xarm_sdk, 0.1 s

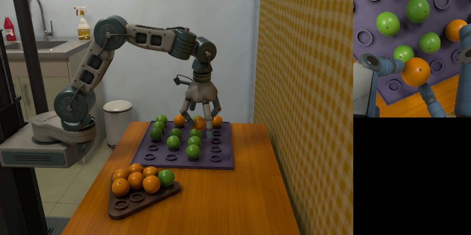R 612 6 122, -4 13 -99, 94 34 1, 39, tips 0 -30 157, 103 0 153, 0 28 157, -103 0 153. Base. Camera 650 -1096 580, -10 92 -37, 99 10 -3
arm.set_servo_cartesian([611.6, 5.8, 122.1, 179.4, -7.6, 110.0])
arm.set_gripper_position(209)
arm.move_thumb(0.0, -30.1, 156.7)
arm.move_index(103.3, 0.0, 153.2)
arm.move_middle(0.0, 28.4, 156.9)
arm.move_ring(-103.3, 0.0, 153.2)
base.move(0.0, 0.0, 0.0)

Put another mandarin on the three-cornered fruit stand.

arm.set_servo_cartesian([587.4, -44.2, 123.0, 180.1, -8.9, 108.9])
arm.set_gripper_position(133)
arm.move_thumb(0.0, -25.1, 155.1)
arm.move_index(99.3, 0.0, 155.2)
arm.move_middle(0.0, 20.3, 154.0)
arm.move_ring(-99.3, 0.0, 155.2)
